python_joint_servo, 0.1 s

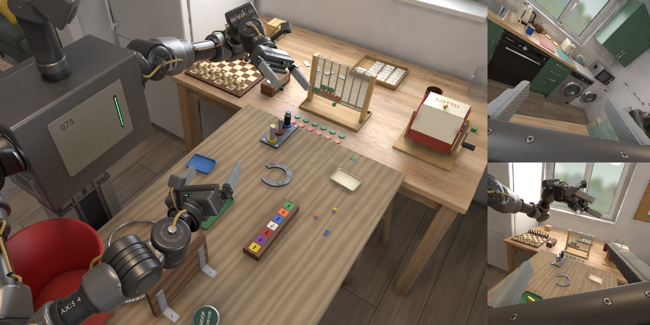R joints 71 30 -61 108 -33 27 -126, 458 47 482, -25 97 -7, 88 26 40, 110. L joints 7 70 37 140 -58 -6 -44, 469 369 531, 87 -47 -16, -36 -81 46, 110. Torso joints 833. Base. Camera 846 -411 1119, -39 58 -72, 83 56 0
right.servo_j([1.248, 0.522, -1.068, 1.888, -0.569, 0.474, -2.199])
right.gripper.move(0.110)
left.servo_j([0.128, 1.215, 0.652, 2.450, -1.004, -0.101, -0.765])
left.gripper.move(0.110)
torso.move(0.833)
base.move(0.000, 0.000, 0.000)

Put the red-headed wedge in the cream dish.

left.servo_j([0.208, 1.185, 0.494, 2.425, -1.009, -0.123, -0.735])
